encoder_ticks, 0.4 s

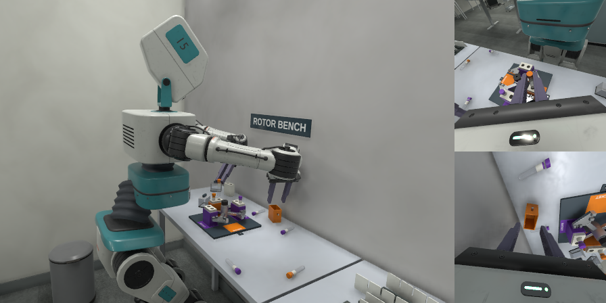R joints 79 46 -85 93 -88 66 -26, 529 -148 795, 14 38 -92, -94 34 0, 54. L joints 86 26 -97 82 -39 88 80, 339 22 864, -69 -41 -60, -50 87 -1, 15. Torso joints 264. Base. Camera -306 -1068 1232, 52 84 -18, 85 -52 3
2950,2574,1080,3110,1052,2799,1755,54,3025,2348,949,2982,1603,3045,2962,15,264,0,0,2048

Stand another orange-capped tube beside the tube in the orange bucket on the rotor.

2920,2572,1074,3100,1037,2767,1742,54,3012,2345,943,2976,1593,3037,2951,12,264,0,0,2048
